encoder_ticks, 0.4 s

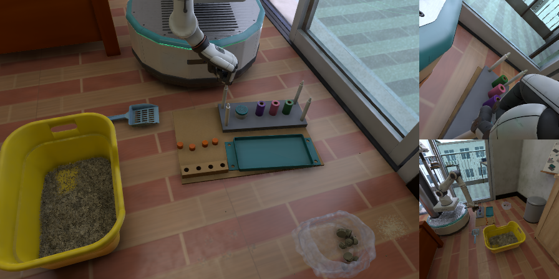R joints 13 48 124 -89 -45 12, 448 50 157, 12 0 -99, 4 100 1, 0, tips 50 92 145, 29 59 90, 8 57 91, -14 53 84, -31 54 78. Torso joints 24. Base. Camera 1289 -137 895, -61 11 -78, 14 99 4
2194,2597,3463,1036,1536,2185,0,50,92,145,29,59,90,8,57,91,-14,53,84,-31,54,78,24,0,0,2048

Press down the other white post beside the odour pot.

2196,2609,3418,836,1489,2234,0,49,92,145,29,59,90,8,57,90,-14,53,83,-31,54,78,24,0,0,2048
